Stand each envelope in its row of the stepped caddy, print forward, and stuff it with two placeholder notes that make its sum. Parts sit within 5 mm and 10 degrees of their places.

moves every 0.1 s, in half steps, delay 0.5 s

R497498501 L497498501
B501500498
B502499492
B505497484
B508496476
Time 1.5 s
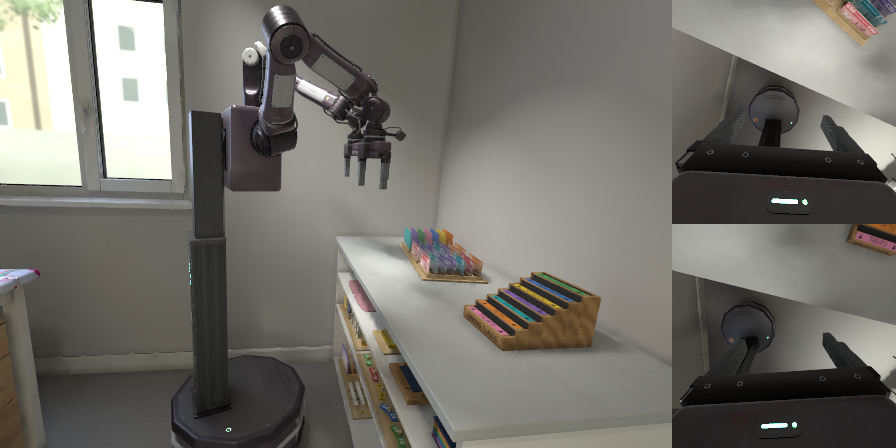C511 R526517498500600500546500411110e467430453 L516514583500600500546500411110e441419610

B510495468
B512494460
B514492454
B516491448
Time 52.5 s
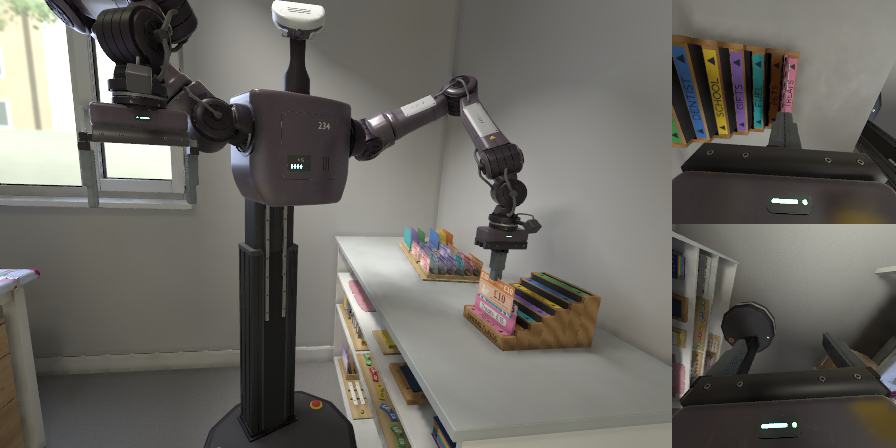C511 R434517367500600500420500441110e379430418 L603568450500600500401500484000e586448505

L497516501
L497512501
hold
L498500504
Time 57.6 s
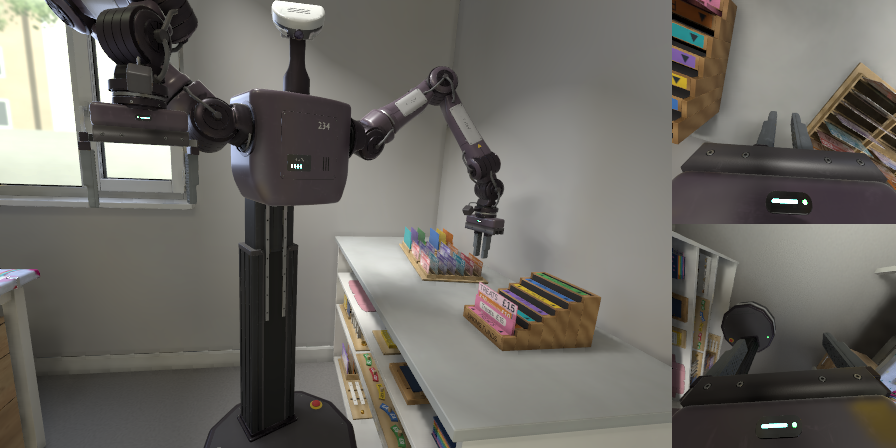C511 R434517367500600500420500441110e379430418 L620570513500600500463500593020e576437527

L513498562500536500500e505508498
L513498562500538500500
L513496562498538499500
L513498562499538497500
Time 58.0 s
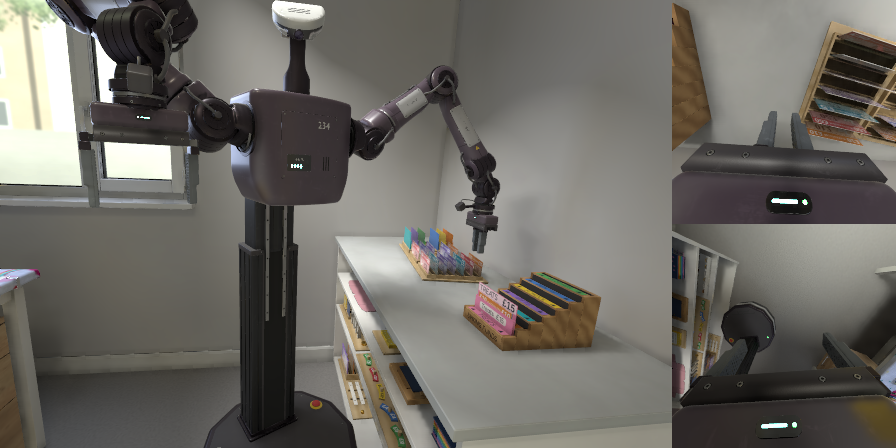C511 R434517367500600500420500441110e379430418 L623569525500600500488500599020e576437527

L513496562501538498500
L513496562500538500500
L513498560500536500500
L515498561500536500500
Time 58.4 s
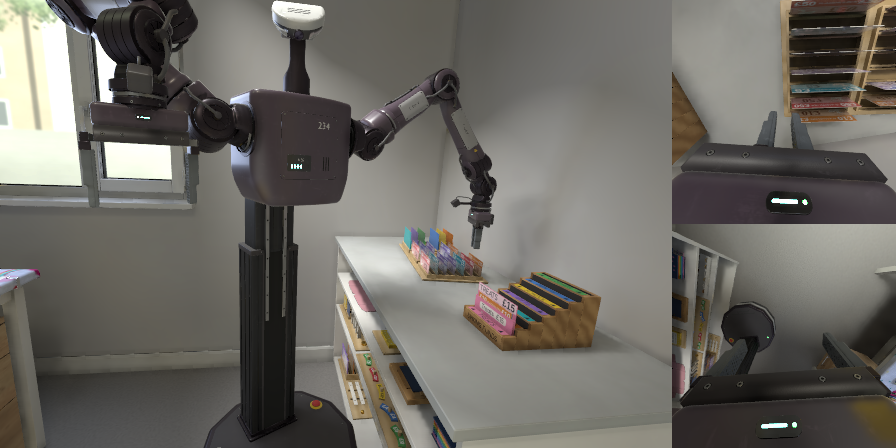C511 R434517367500600500420500441110e379430418 L626569538500600499517501599020e577438526

L513496562500538500500
L513496562501538498500
L513496560501538498500
L513496562500536500500
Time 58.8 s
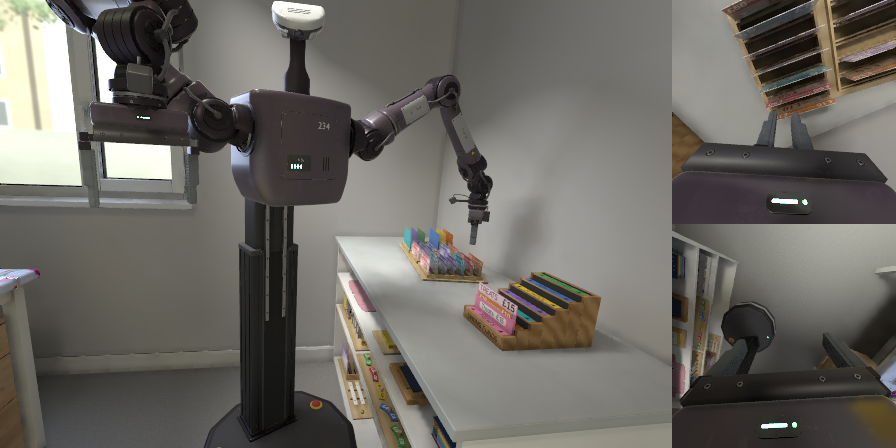C511 R434517367500600500420500441110e379430418 L629569552500600499545501590020e579442528

L513496562500536500500
L512498557501538498500
L511498552501538498500
L509498546500536500500
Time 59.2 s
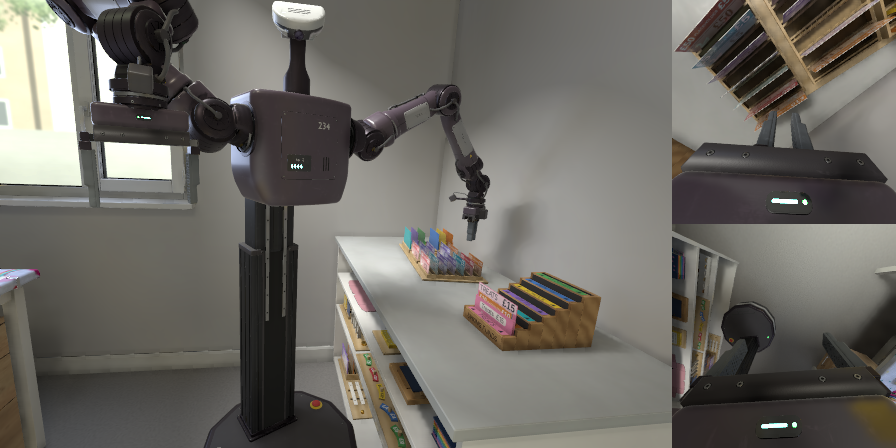C511 R434517368500600500420500441110e379430418 L632568565500600499568500573020e581447531

L508498544500536500500
L508498539500538500500
L506498534501538498500
L505498531501536498500
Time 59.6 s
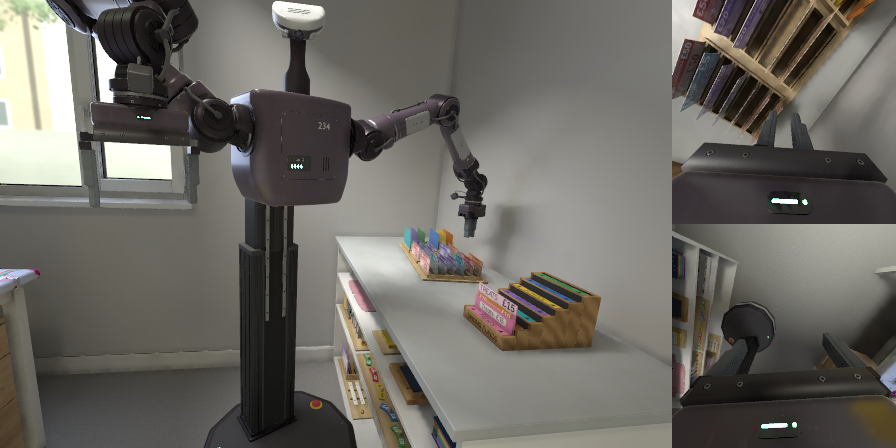C511 R434517368500600500420500441110e379430418 L636568580500600500588500547020e583455537

L504500529500534500500
L505500531498526499500
L506500534498518499500
L505502531
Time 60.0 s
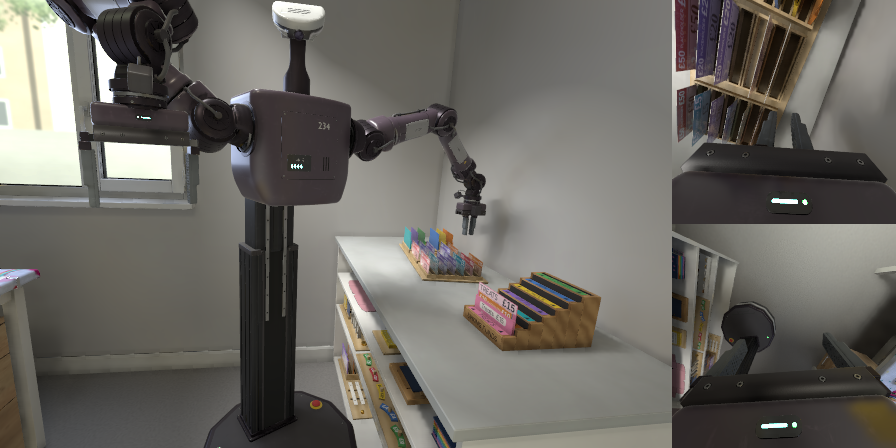C511 R434517368500600500420500441110e379430418 L638568587500600500597500524020e583461541

L503504526
L505504522
L505502522
L503502521
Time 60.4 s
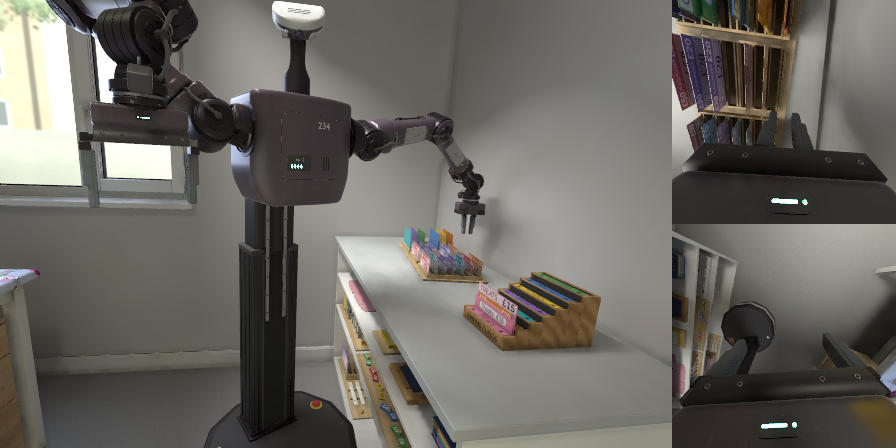C511 R434517367500600500420500441110e379430418 L639568594500600499600500501020e582468545

L502506519501500498500
L501512516
L499510511
L498504504
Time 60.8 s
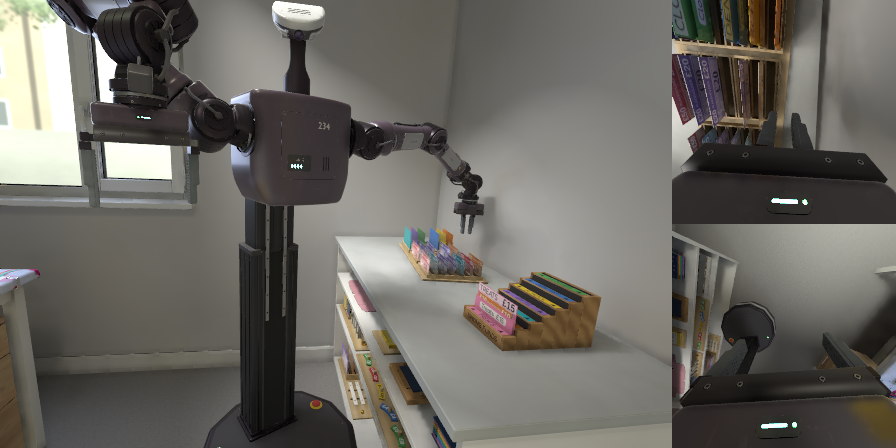C511 R434517368500600500420500441110e379430418 L641570600500600499600500499020e580475551

hold
hold
hold
L498498499500500500500
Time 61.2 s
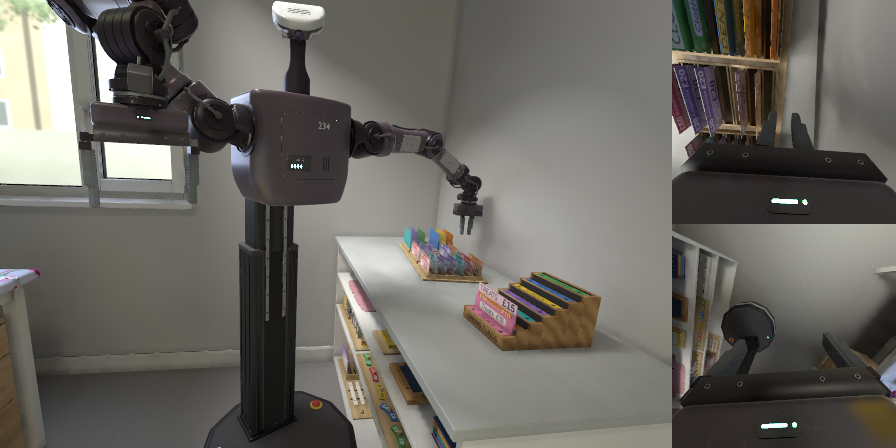C511 R434517368500600500420500441110e379430418 L642572604500600499600500499020e578480554

B497502500
B486507500
B472515500
B460521500
B454525500
B454524500
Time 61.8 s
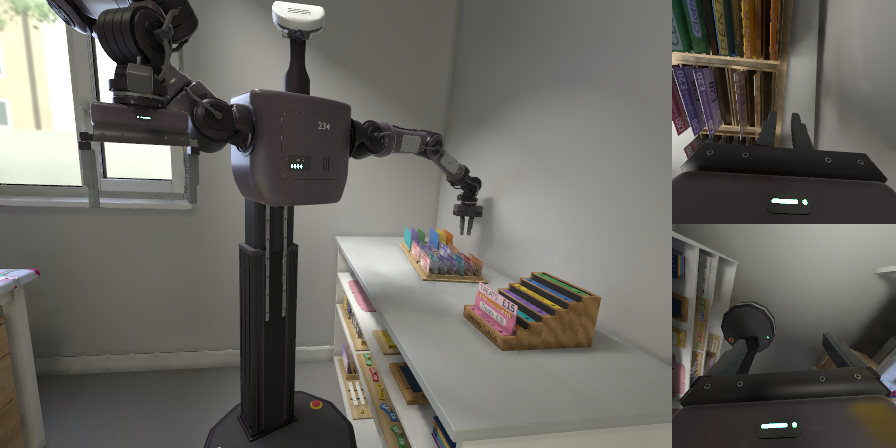C511 R434517368500600500420500441110e379430418 L642572604500600499600500499020e578481555

B461521500
B473515500
B487507500
hold
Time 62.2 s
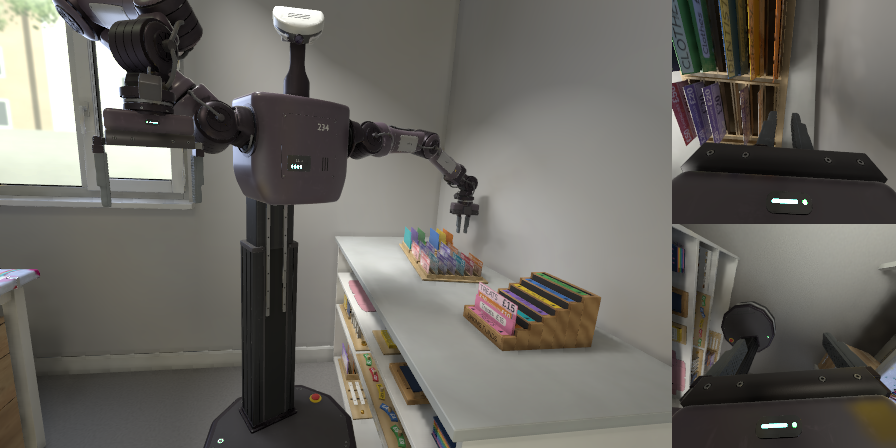C511 R431517382500600500420500441110e376431437 L639572618500600500600500499020e575480572

hold
hold
hold
hold
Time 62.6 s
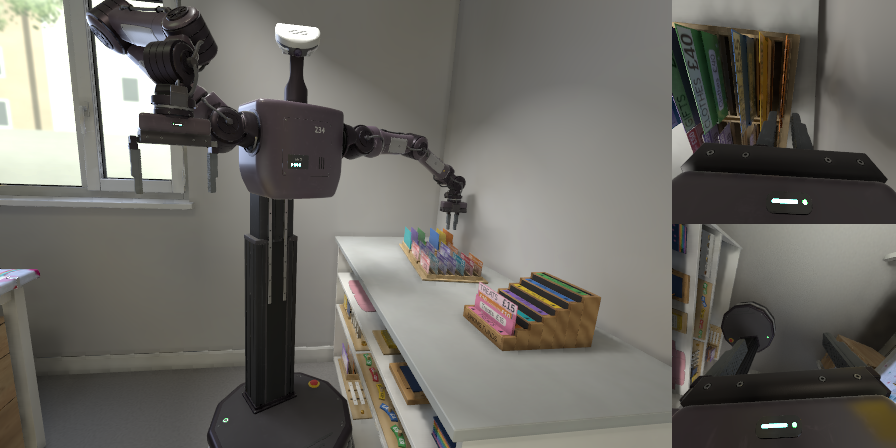C511 R429516401500600499420500441110e375430449 L637573637500600499600500499020e573481586

hold
hold
hold
hold
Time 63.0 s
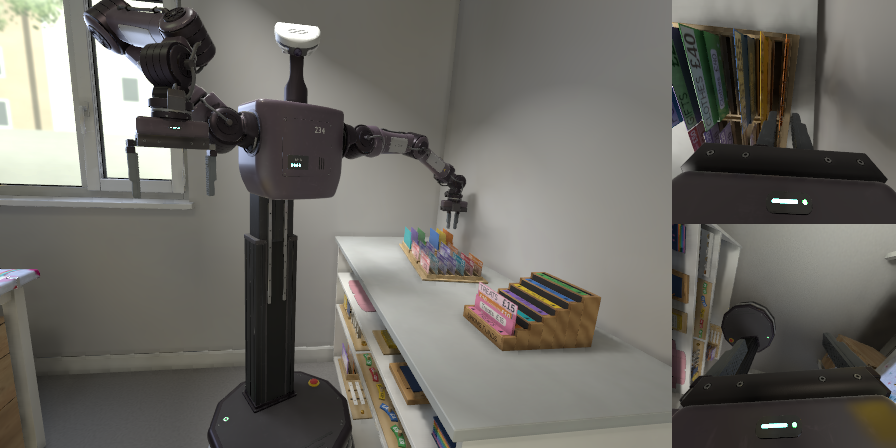C511 R429517398500600501420500441110e374430450 L637572635500600500600500499020e573481586

L492506498
L489516499
L491528500
L493536501502500501500
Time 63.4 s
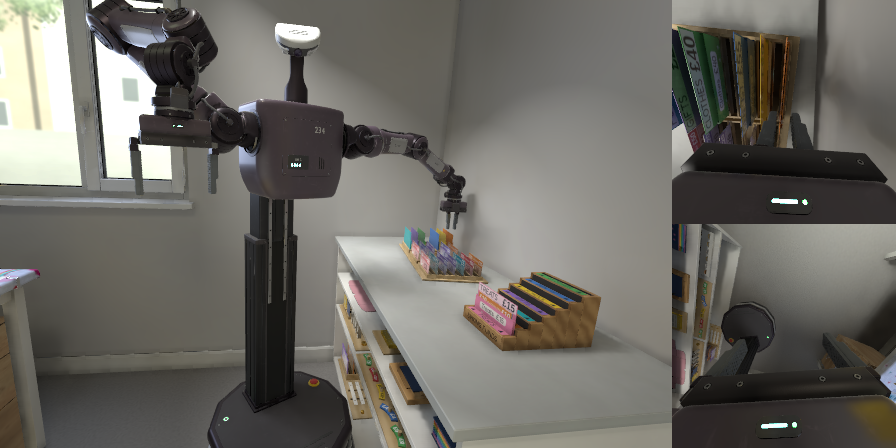C511 R429517400500600500420500441110e375430450 L637572636500600499600500499020e573481586

L495530497
L496516498
L497506501
hold
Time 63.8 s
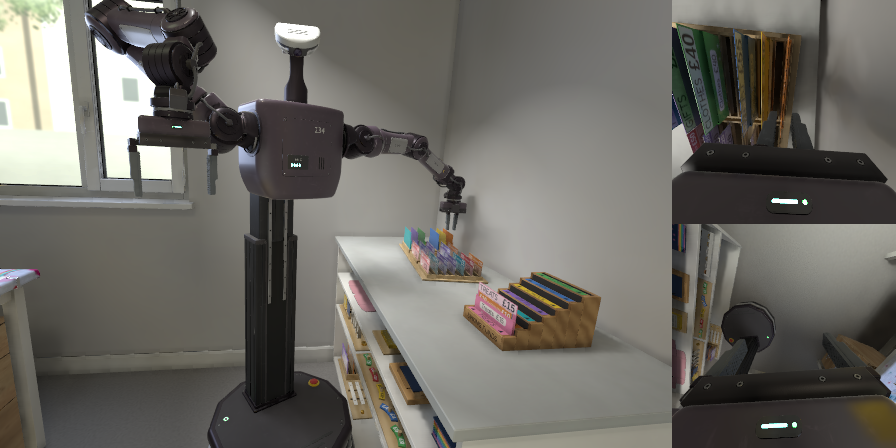C511 R429517400500600500420500441110e374430450 L636575636500600499600500499020e573482586

hold
L497496501500498500480
hold
hold
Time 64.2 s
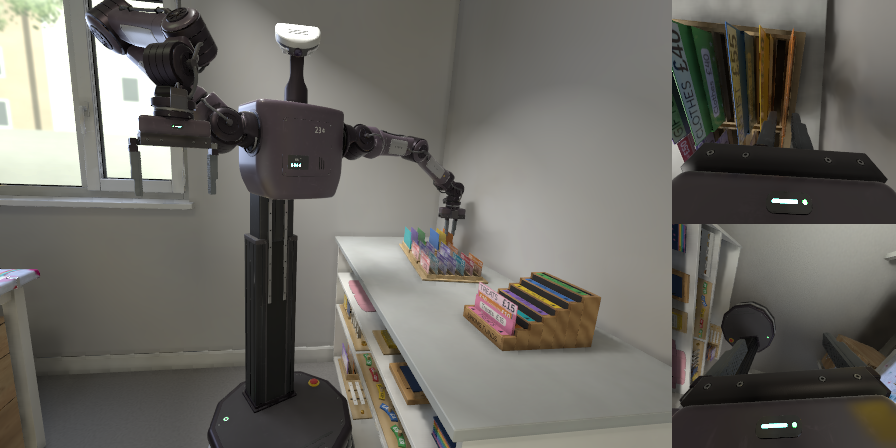C511 R429517399500600500420500441110e374430450 L636580636500600500600500499020e573484586

hold
hold
hold
hold
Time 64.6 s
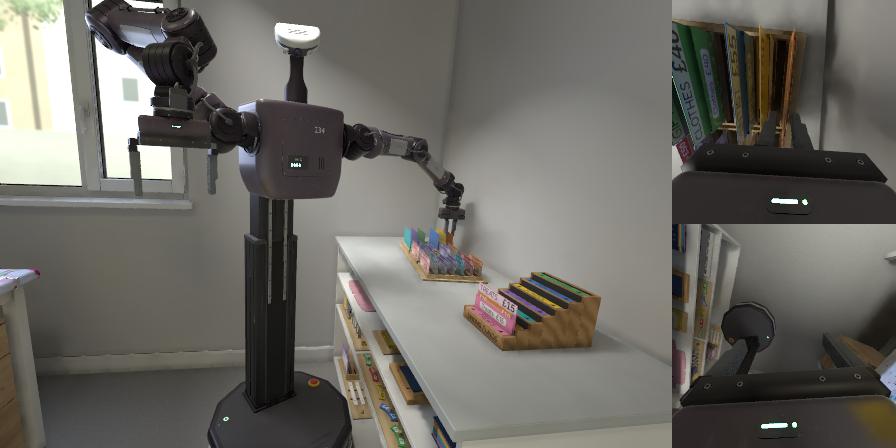C511 R429517400500600500420500441110e374430450 L636581636500600500600500499020e573484586

hold
hold
L496486500
L496470500
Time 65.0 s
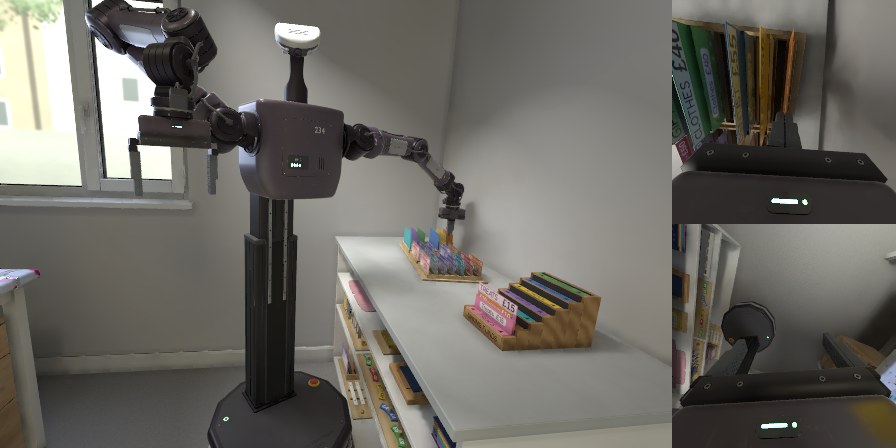C511 R429517399500600500420500441110e374430450 L636581636500600500600500499000e573484586

L496452500
L495440497
L495430493
L494416486
L493412479
L492428474
